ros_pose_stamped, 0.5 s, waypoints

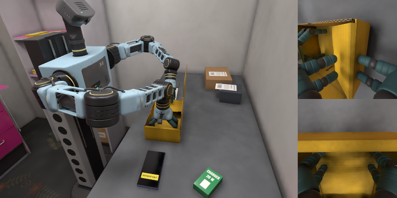R 436 -34 796, 0 0 -100, -100 -6 0, 93, tips 19 -54 131, 19 55 131, -19 54 131, -19 -54 131. L 428 125 841, 3 -58 -82, -5 81 -58, 35, tips 19 26 110, 19 -25 110, -19 -26 110, -19 26 110. Base. Camera 593 -657 1342, -29 82 -50, 95 29 -7
right_pose: {position: {x: 0.4357, y: -0.0340, z: 0.7956}, orientation: {x: -0.729, y: 0.684, z: 0.001, w: 0.001}}
right_gripper: {position: 0.0928}
right_thumb: {thumb_x: 0.0189, thumb_y: -0.0545, thumb_z: 0.1307}
right_index: {index_x: 0.0186, index_y: 0.0546, index_z: 0.1307}
right_middle: {middle_x: -0.0186, middle_y: 0.0544, middle_z: 0.1309}
right_ring: {ring_x: -0.0186, ring_y: -0.0540, ring_z: 0.1306}
left_pose: {position: {x: 0.4277, y: 0.1248, z: 0.8411}, orientation: {x: -0.028, y: 0.953, z: -0.303, w: 0.008}}
left_gripper: {position: 0.0347}
left_thumb: {thumb_x: 0.0185, thumb_y: 0.0255, thumb_z: 0.1098}
left_index: {index_x: 0.0186, index_y: -0.0254, index_z: 0.1098}
left_middle: {middle_x: -0.0186, middle_y: -0.0258, middle_z: 0.1101}
left_ring: {ring_x: -0.0186, ring_y: 0.0256, ring_z: 0.1099}
base: {forward: 0.0000, left: 0.0000, turn_left: 0.000}

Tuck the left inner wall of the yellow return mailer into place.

right_pose: {position: {x: 0.4354, y: -0.0345, z: 0.7914}, orientation: {x: -0.729, y: 0.684, z: 0.000, w: -0.001}}
right_gripper: {position: 0.0912}
right_thumb: {thumb_x: 0.0179, thumb_y: -0.0536, thumb_z: 0.1316}
right_index: {index_x: 0.0186, index_y: 0.0535, index_z: 0.1310}
right_middle: {middle_x: -0.0186, middle_y: 0.0533, middle_z: 0.1310}
right_ring: {ring_x: -0.0186, ring_y: -0.0540, ring_z: 0.1313}
left_pose: {position: {x: 0.4288, y: 0.1242, z: 0.8133}, orientation: {x: -0.029, y: 0.996, z: -0.090, w: 0.001}}
left_gripper: {position: 0.0349}
left_thumb: {thumb_x: 0.0185, thumb_y: 0.0253, thumb_z: 0.1101}
left_index: {index_x: 0.0186, index_y: -0.0252, index_z: 0.1101}
left_middle: {middle_x: -0.0186, middle_y: -0.0256, middle_z: 0.1105}
left_ring: {ring_x: -0.0186, ring_y: 0.0255, ring_z: 0.1103}
base: {forward: 0.0000, left: -0.0001, turn_left: 0.000}
